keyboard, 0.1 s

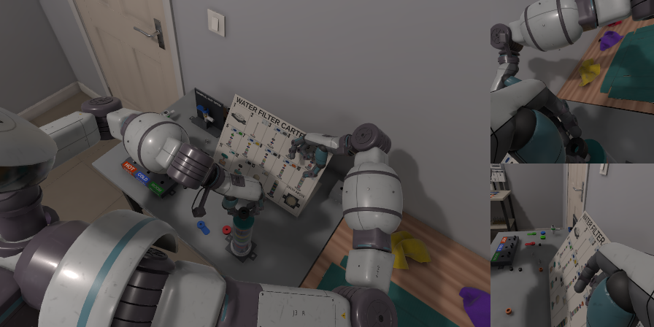R 216 819 601, -42 88 -21, -45 0 89, 39, tips 22 17 145, 22 98 146, 9 54 93. L 32 776 408, 5 100 2, -98 5 -21, 26, tips 22 -32 154, 33 -79 155, 9 -77 155. Base. Camera 1063, 4 81 59, 100 -4 0

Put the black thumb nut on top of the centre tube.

L> d1 f4 x15
